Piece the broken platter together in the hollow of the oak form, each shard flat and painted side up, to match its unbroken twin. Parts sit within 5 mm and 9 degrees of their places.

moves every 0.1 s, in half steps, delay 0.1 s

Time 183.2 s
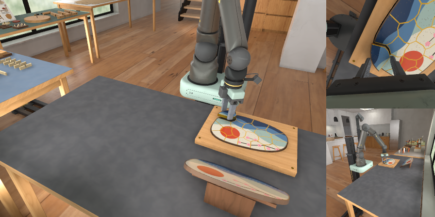C534 R565629433500600500516500401050e550504492

R500512500
R499510498
R500506496
R503504493
R502502496
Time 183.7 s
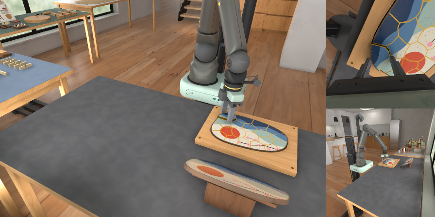C534 R565631432500600500515500401050e550505490

R500504500
R500504500
hold
hold
R500500500
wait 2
R500500500500500500510
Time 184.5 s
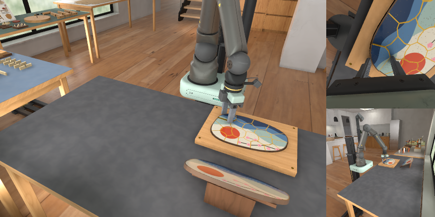C534 R565632432500600500515500401050e550505489

R500500500500500500507
hold
hold
R500494500
R500482500
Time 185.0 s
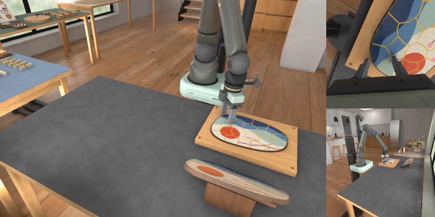C534 R565632432500600500515500401057e550505489

R502466499
R503452498
R511434491500500500512
R524414478
R534406468500500500510
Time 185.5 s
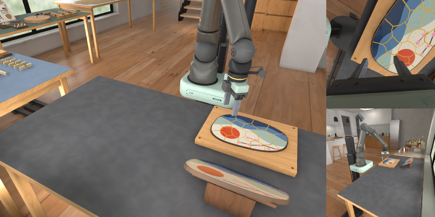C534 R567619430500600500515500401069e551502497

R542408461
R541420463500500500503
R533440470
R521462480
hold
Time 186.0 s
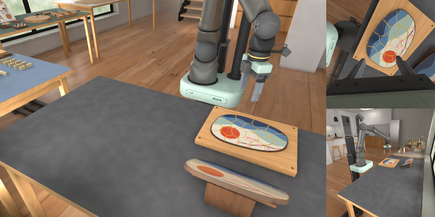C534 R577597421500600500515500401080e554501500

hold
hold
R500500500
hold
hold
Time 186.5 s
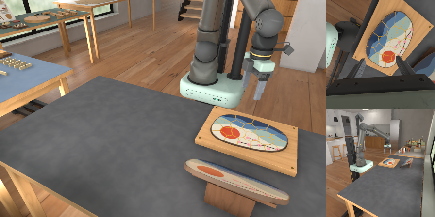C534 R578597421500600500515500401080e554501500

hold
hold
hold
hold
hold
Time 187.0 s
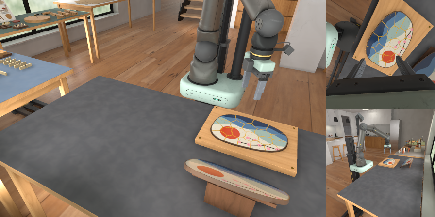C534 R578597421500600500515500401080e554501500

done
